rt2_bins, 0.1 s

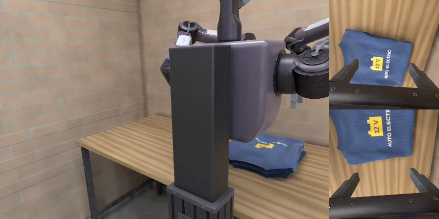R 512 -100 285, 1 0 -100, 100 1 1, 108. L 511 130 285, 1 0 -100, 100 1 1, 107. Base. Camera -602 -328 522, 71 66 -24, 67 -74 -5

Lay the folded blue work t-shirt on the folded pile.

0 118 128 136 128 128 128 5 118 129 136 128 129 128 0 128 128 128
